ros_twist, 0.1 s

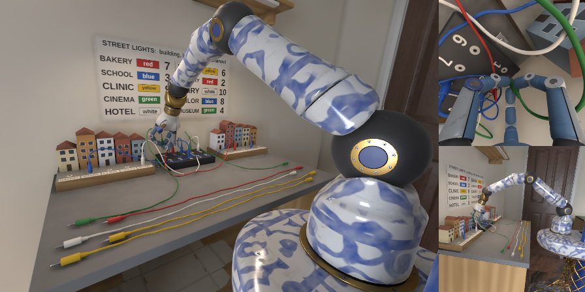R 732 86 72, 39 11 -91, 86 30 41, 8, tips 0 -12 140, 12 4 132, -11 3 133. Base. Camera -44 341 279, 80 -55 -25, -56 -83 4

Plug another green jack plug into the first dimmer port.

twist: {linear: {x: 0.000, y: 0.000, z: 0.000}, angular: {x: 0.09, y: -0.02, z: -0.01}}
gripper: {position: 0.000}
thumb: {thumb_x: 0.000, thumb_y: 0.000, thumb_z: 0.000}
index: {index_x: 0.000, index_y: 0.000, index_z: 0.000}
middle: {middle_x: 0.000, middle_y: 0.000, middle_z: 0.000}
cmd_vel: {linear: {x: 0.000, y: 0.000}, angular: {z: 0.00}}
